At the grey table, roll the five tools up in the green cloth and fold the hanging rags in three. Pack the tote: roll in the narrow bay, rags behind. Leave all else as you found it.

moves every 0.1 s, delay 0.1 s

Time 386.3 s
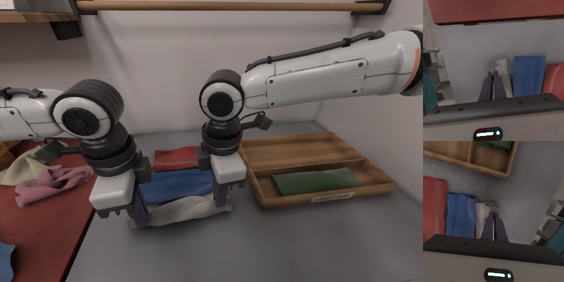C537 R502588312501600500524500403005e573504295 L460588301500600500477500597005e387524284

R503488503 L503488504500501499500
R503488503500501500500 L503488504
R504488503 L503488504
R504488503501501500500 L504489505500501499500
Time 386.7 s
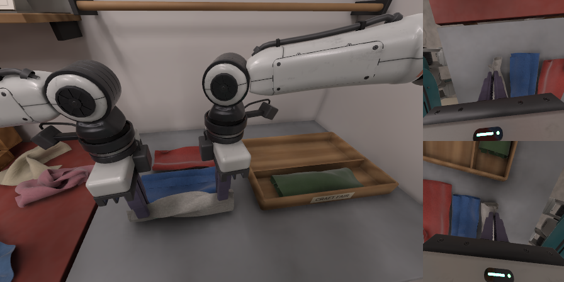C537 R504583313500600500522500402005e574502293 L461583303501600500478500598005e387522284

R505488503 L505489505
R506488503500501500500 L505489505500501500500
R506489503 L506489505500501500500
R507490504500501500500 L507490505500501499500e506492502
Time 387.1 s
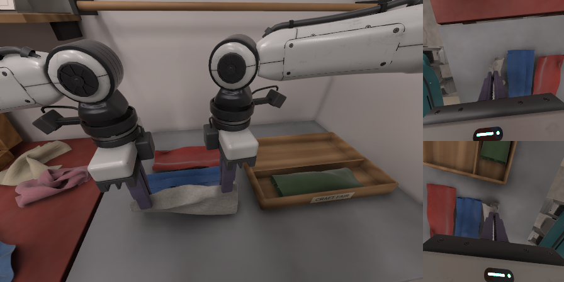C537 R506577315500600500521500402005e577500291 L464577305502600500480500598005e390520285

R507490503 L506490505500501499500
R507491503500501500500 L506491505
R506492503e503495496 L506493505501501500500
R505494502500501499500 L505495504
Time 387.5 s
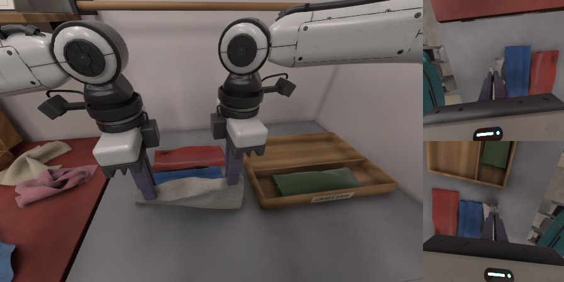C537 R509573316500600500520500402005e579499290 L466573307503600500481500598005e392517286

R504496502 L503496502500501500500
R502498501 L502498501
hold
hold
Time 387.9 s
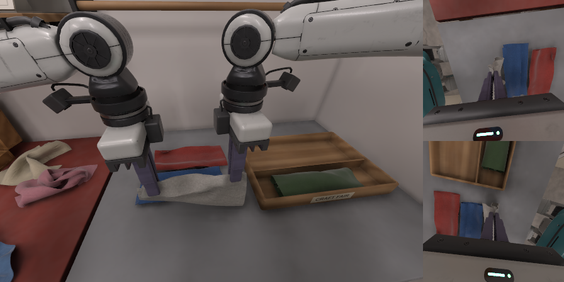C537 R510571317501600500519500402005e579498289 L467572308503600500482500598005e394516287

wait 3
R504498504 L503498503501500500500
R508496508501500501500 L508496507
R512494511502501501500 L512494512502500499500
R515493513502501501500 L515492514502500499500
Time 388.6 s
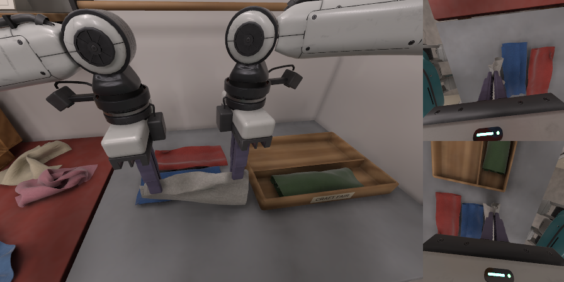C537 R512570318500600501519501402005e581498289 L469571310503600501482499598005e396516288

R516492515502500501500 L516492515503500499500
R517493516502500500500 L517493515503500499500
R517494515502500500500 L517493515503500499500
R517495515502500500500e509499495 L516494516502500499500
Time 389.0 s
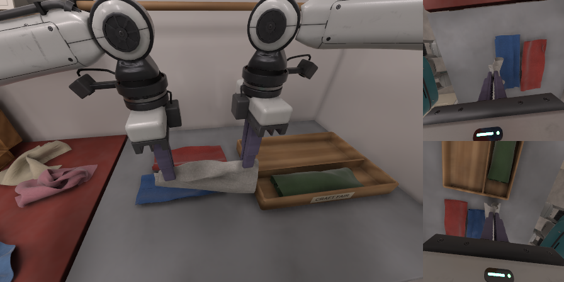C537 R519567325499600504518504402005e586499287 L476568316504600505481496598005e402514291

R517497516503500500500 L517496516502500498500
R516498516 L517498516503500498500
R517500516502500500500 L517499516503500499500
R517500516502501500500 L517500516503500499500
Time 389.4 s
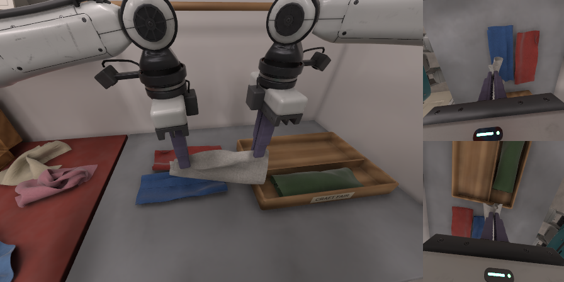C537 R526566331499600507519507402005e590499286 L483566323506600508481494598005e409513294

R517500516503500500500 L517500516
R517500516 L516499515502500498500e515497504
R517500517502500501500 L517499516503500498500e514497503
R517500516502500501500 L517499516e516499504
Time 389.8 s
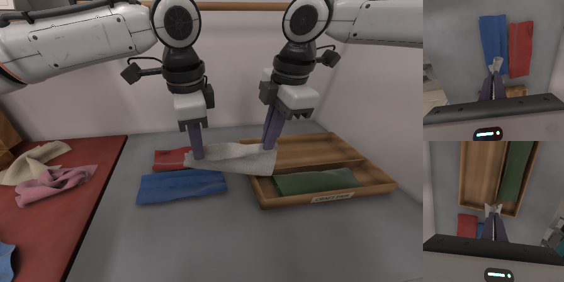C537 R534566339499600510519510402005e593501285 L491566330508599511481491598005e416513297

R517500516502500500500 L517500515502500499500e517500504
R517500516502500500500 L517500516503500498500
R517500516503500500500 L517500516503500498500
R517500516 L517499515502500498500
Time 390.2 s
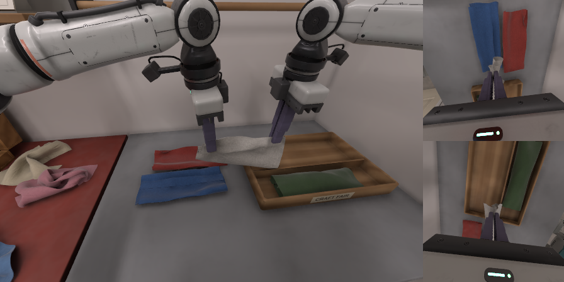C537 R542566346498599513519513403005e597504284 L499566338510598515481488597005e426513299

R517500516502500500500e503501499 L518500515503501499500
R517500516502500500500e503501499 L518500516503500499500
R518500515503500500500e504503499 L518500516503500498500
R518501515503500500500e504504499 L517500515503500498500
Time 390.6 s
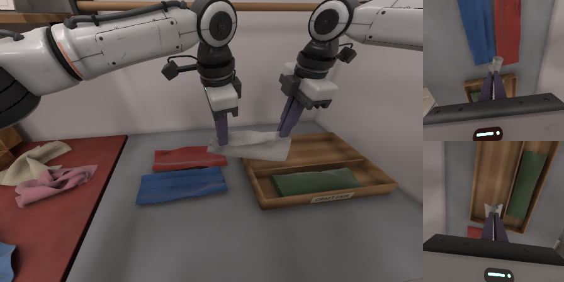C537 R549566353497599515519516403005e598505284 L506566344511598517481485597005e432513300

R517501516 L517501515503500498500
R517501515502500500500 L518501515503500498500
R518502515503499500500 L518501515503500498500
R518502515503499500500 L518501515503500498500
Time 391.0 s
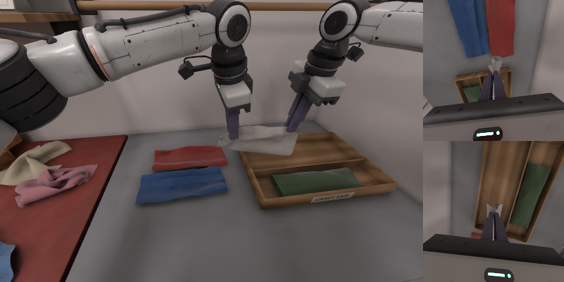C537 R558566360497598519519519404005e600507284 L515566352515597521480482596005e442515300

R518502515502500500500 L518502515504500498500
R518502515502500500500 L518502514504500498500
R516502513503500500500 L516502513503500498500
R514502511 L514502512
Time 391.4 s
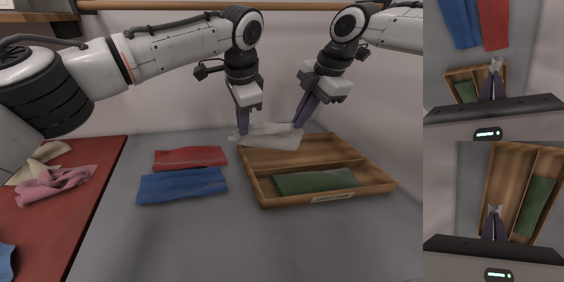C537 R565567367497598522520522404005e601510285 L523567358517595526480478595005e450517300

R510501509502500500500 L511501509502500499500
R507501507 L508501506502500499500
R504500503 L504500503
L501500501
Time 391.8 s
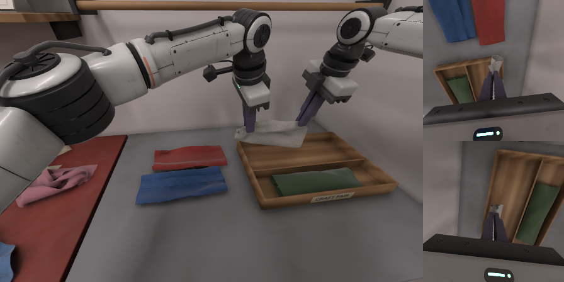C537 R569568370496597524520524405004e601511285 L527567361518594528479476595005e454517299

hold
R500500500
hold
B502500497
B504500493
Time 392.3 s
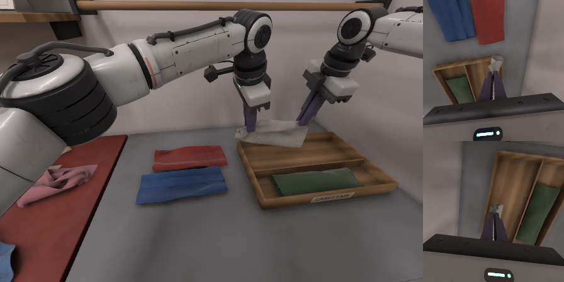C537 R570568370496597524520524405004e601511285 L527567362519594528479476595005e455518299

B506500489
B507500489
B505500493
hold
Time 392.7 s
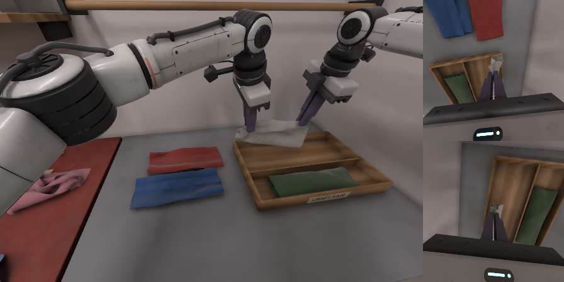C537 R570568370496597524520524405004e601511285 L527567362519594528479476595005e455518299

hold
hold
hold
hold
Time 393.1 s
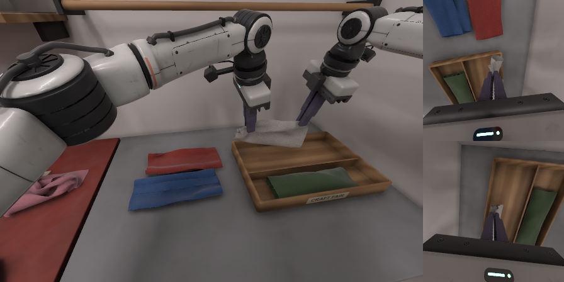C537 R570568370496597524520524405004e601511285 L527567362519594528479476595005e455518299

hold
hold
hold
hold
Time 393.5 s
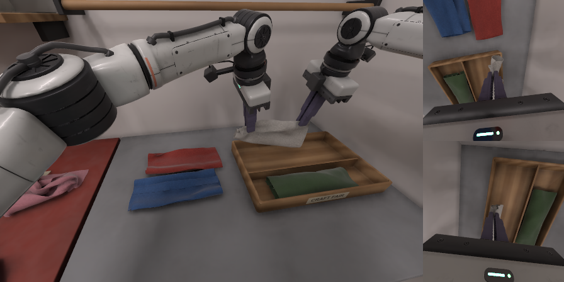C537 R570568370496597524520524405004e601511285 L527567362519594528479476595005e455518299

hold
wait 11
R502501501 L502501501
R505502502500501500500 L505502503500501500500
R508504502 L507504504501502499500
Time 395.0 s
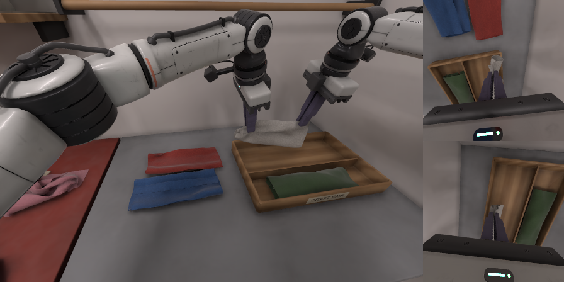C537 R570568370496597524520524405004e601511285 L527567362519594528479476595005e455518299

R509505503500502501500 L509506504501503499500
R509506503 L508506504501503499500
R509507503 L508506505
R507508503500501500500 L507508504500502500500
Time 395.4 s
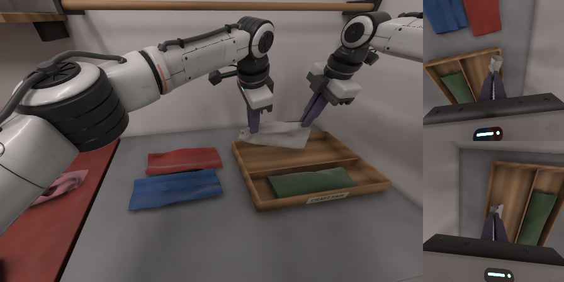C537 R574570371496597524517524405004e602513285 L530570363521594528482476595005e459520298

R505510503500502500500 L505510504
R502511503500501500500 L503511503500501499500
R501511502499500500500 L501511503
R500511502 L500511502499500500500
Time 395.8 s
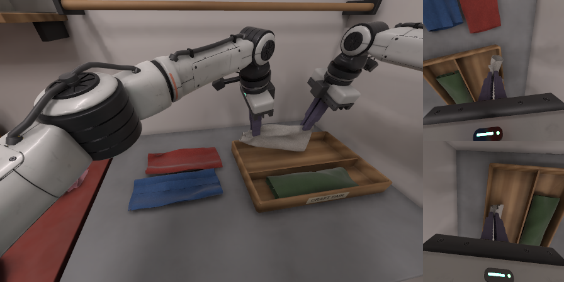C537 R576575373496597524516524404004e602516286 L533574365522594527484476596005e462523298

R499512501499500500500 L499512501498500500500
R499511501498500500500 L500511500498500500500
R500511500498500499500 L500511501498500500500
R500511499498500499500 L500512499498500499500
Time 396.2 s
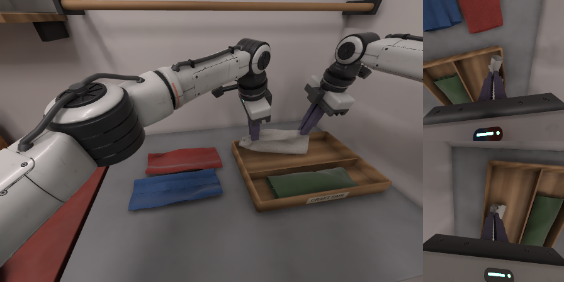C537 R576579373496598521516522404004e601517287 L533579366522594525484478596005e463525298

R501511497497500500500 L500511497498500499500
R501511496497500500500 L500510496497500500500
R501511494497500499500e498500502 L502510494496500500500
R501510494497500499500 L502510494497500500500
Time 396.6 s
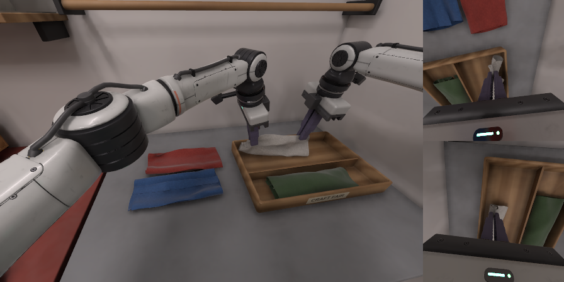C537 R576585372497599517516517403005e600519289 L533584364523595521484483597005e464529298

R500508494497500500500 L500510494497500499500
R501510494497500500500 L500510494497500499500
R501510494497500499500 L501510494496500499500
R501509493496500499500 L501510493496500500500
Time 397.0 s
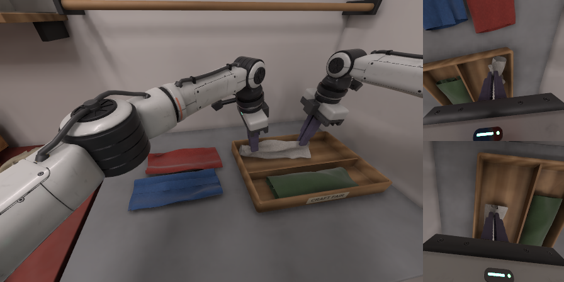C537 R576588370498599513516513402005e600520289 L533588362524596517483487598005e463531299

R501509493496500499500 L501509493497501500500
R501510493497500500500 L501509493497500499500
R501509493497500500500 L501509493497500499500
R502507494497500500500 L502508493497500500500
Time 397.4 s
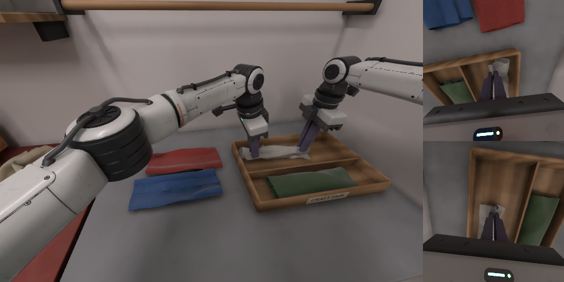C537 R577593367499600508517508402004e600522290 L534593359524596512484492598005e463533299

R501506494497500499500 L501507494497500500500
R501506495 L501505495
R500504497 L500503497
R501502498 L500502498499500500500
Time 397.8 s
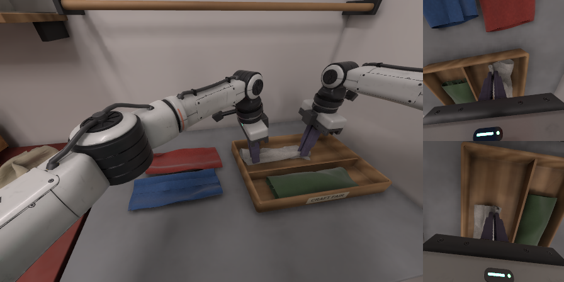C537 R577596364499600504517504401004e600523290 L534595356525597508484496599005e463535299

R501501499499501500500
hold
hold
R500502500 L500502500
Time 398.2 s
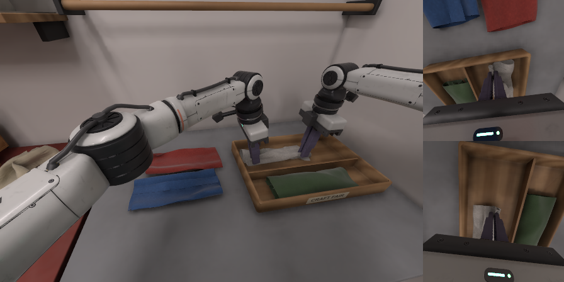C537 R577596364499600503516503401005e600523290 L534596356525597507484497599005e463535299

R500503500499500500500 L500504500499500500500
R500504501 L500505500
R499504501498499500500 L501505500499501499500
R499504500
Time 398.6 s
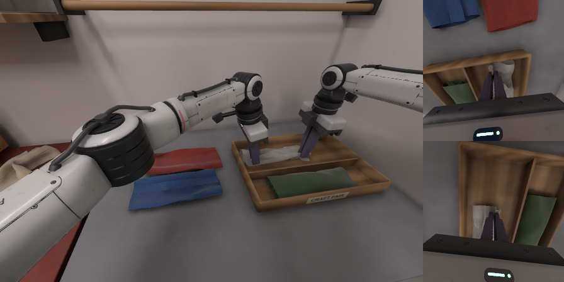C537 R578596364499600502516503401005e599524290 L534596356525597507483497599005e464535299

L500504500499500500500
R500503500
hold
hold
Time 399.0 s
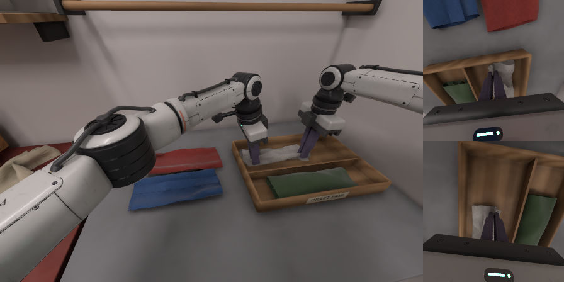C536 R577597364499600501517502401005e599524291 L534597356525597506484498599005e465536299

R500503500 L500505500
R500504500
L501506500
R500504500
L500505500
hold
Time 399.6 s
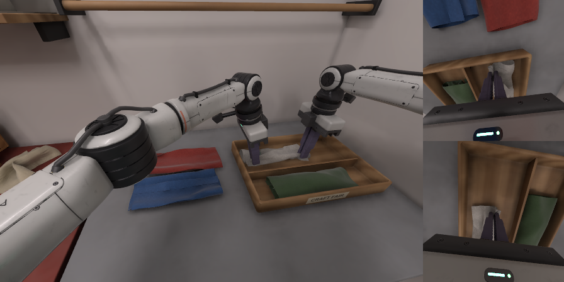C536 R578597364499600501517502401005e599524291 L534597356525597506484498599005e465536299

hold
L500504500
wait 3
R500502500500500500510 L500504500500500500510
R500502500500500500507 L500504500500500500507
hold
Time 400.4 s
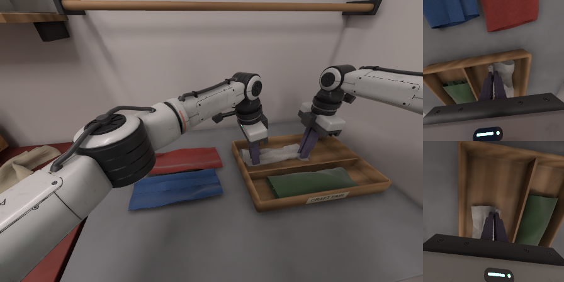C536 R578597364499600502517502401012e599524291 L534597356525597506484498599005e464536299

hold
R499501500
R499502500 L500503501
R500503500
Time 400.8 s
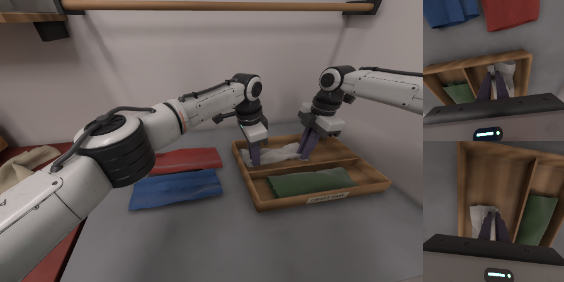C537 R577598364499600502517502401012e599524291 L534597356525597506484498599012e465536299

hold
R500502500500500500504 L500504500500500500503
R500502499 L501505499
R501502498500500500508 L501505498500500500507
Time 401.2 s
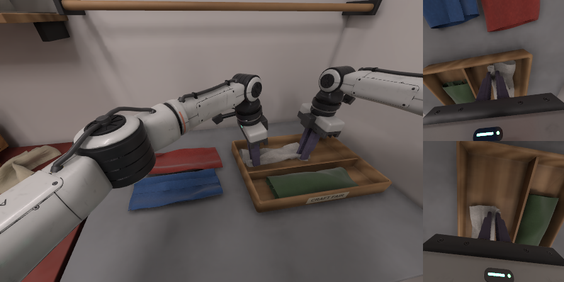C536 R577598364500600502517502401012e599524291 L535597356526597506484498599012e464536299

R501502497 L501505497
R501502497499500500504 L501504497499500500505
R501502498 L500504497
R501502498500500500504 L501504497500500500504
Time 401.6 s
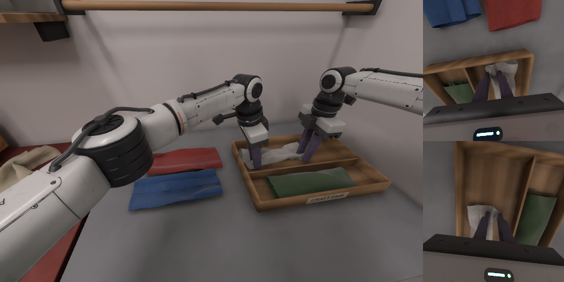C537 R577598362500600501517501401024e600524290 L535597355526596506484498599024e463536299

R501502497 L501503497
R501503498500500500504 L501503497500500500504
R501502498 L500503498
R501502498499500500504 L500503498499500500504
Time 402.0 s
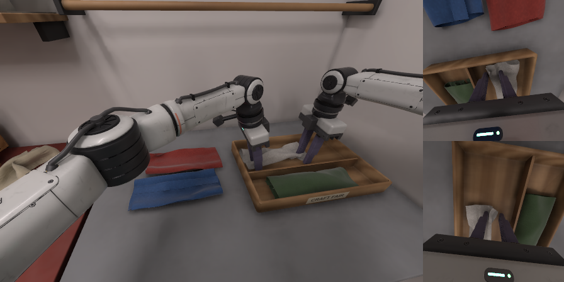C536 R578598362500600502517502401032e601524289 L535598354526596506484498599032e462537300

R501502497 L500503497
R501502497499500500504 L501503497499500500504
R501502497 L501503497
R501502498500500500504 L501504498500500500504
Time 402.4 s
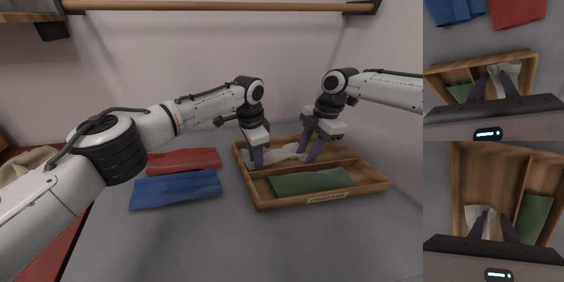C536 R578598360499600502517502401040e602524289 L535598353526596506484498599040e461537300

R501502498 L501504497
R501502498 L501503497499500500500
R501502497 L500503497
R501502497 L501503497
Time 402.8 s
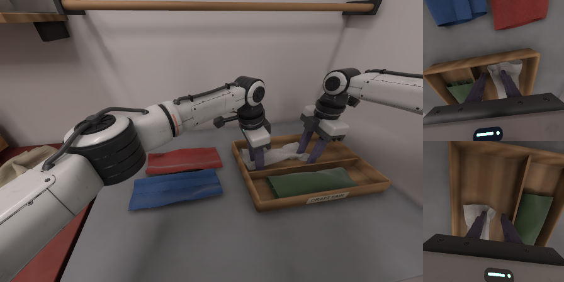C537 R578598360499600502517502401045e603524288 L535598352525596507484497599045e460537300

L501504498
R501503499
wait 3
R501500500 L500502499
R501497500 L499499499
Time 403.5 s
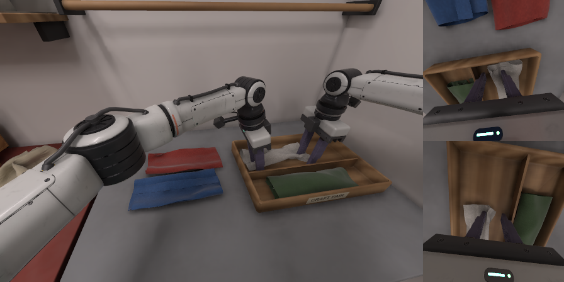C536 R578598359499600502517502401044e604524287 L535598352525597507484497599044e460537300

R500494500 L498495499
R500490501500501500500 L497492499
R500489501 L497490500500500500500
R500490500 L498490500
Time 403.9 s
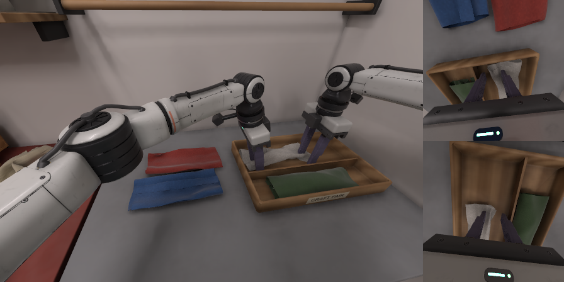C537 R578595359499600502516502401044e604523287 L534595351525597506484498599044e459536301

R500490500501500500500 L498490499
R500489500 L498490499501500501500
R499489500 L498490500
R499490499 L498490500
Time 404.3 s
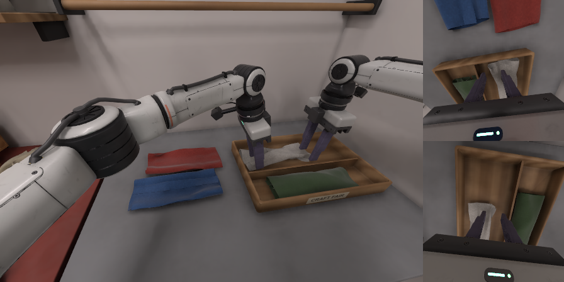C537 R578590359499600503516503401044e604521287 L534591351525597507484497599044e458534301

R499492499501500500500 L497491499500500501500
R500493499 L498492499
R500494500 L499494499501500501500
R499496500 L499497499
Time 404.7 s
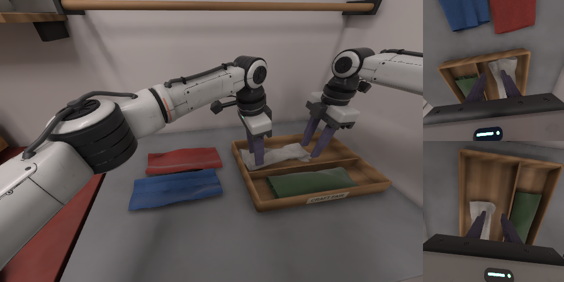C537 R578586359499600504516504401044e604520286 L533587351523597508484496599044e457531301

R499498499 L499499500
hold
R501500500
hold
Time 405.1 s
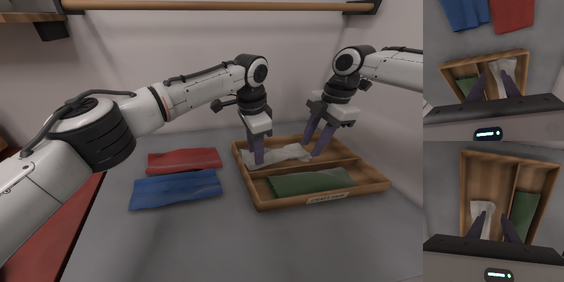C537 R578586359499600504516504401044e604519286 L532586351523597508484496599044e457531301

L499499500
R498500501 L495495498500500501500
R496500502 L489490496
R494500503 L483485494500500502500
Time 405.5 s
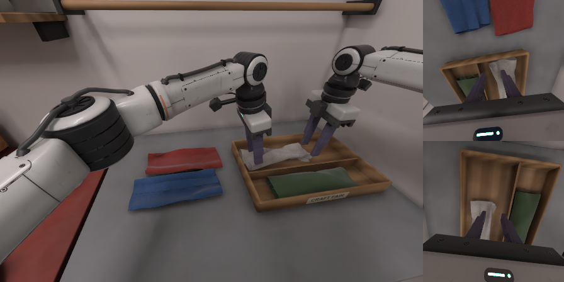C537 R577586359499600504516504401044e603519286 L530584350522597508484496599044e454530301

R493499503 L478483493500500503500
R493499503 L474486491500500503500e475489503
R492499504 L471492490499500504497e474492502
R492500504 L470497489499500504500e475495502
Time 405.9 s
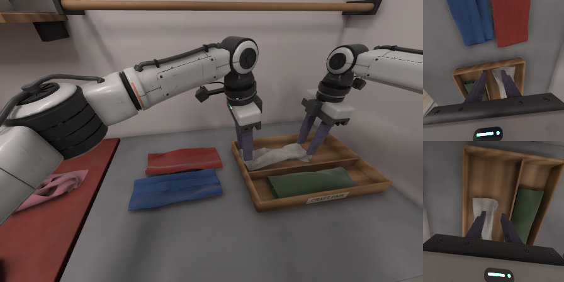C537 R574585361499600504516504401044e601519288 L519578346518598508484494599044e444526303

R492500503499499500500 L471499488498500503500
R493500503 L471499488498500503500
R492500503 L471500488498500503500
R492500503e493496503 L470500487498500503500
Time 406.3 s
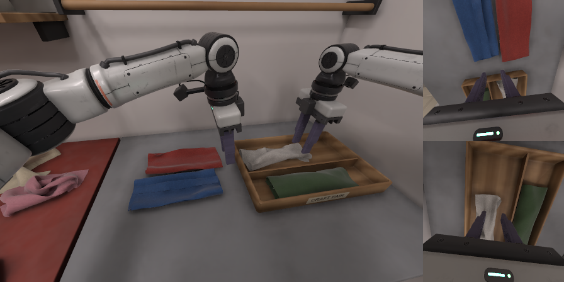C537 R571585362499600502517503401044e598519290 L508578341514599507484495599041e435525303

R492500503 L470500487498500503500
R492500502 L471499488498500503500
R492501502499501500500 L471500488498500503500e476497495
R492501502 L471500488498500503500
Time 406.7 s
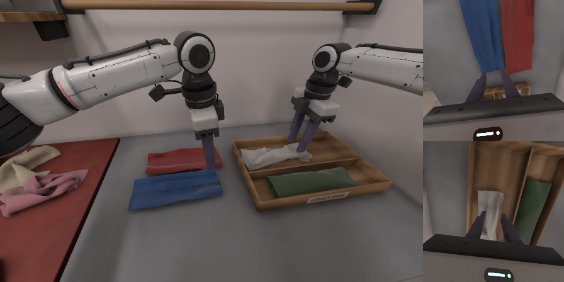C537 R567585363499600502517502401044e596518291 L495577336510599505484497599041e423525301

R492500502 L470500488498500503500
R492500502 L471501488498500503500
R492500502 L471503489
R492501502499499499500 L470505489499500502500
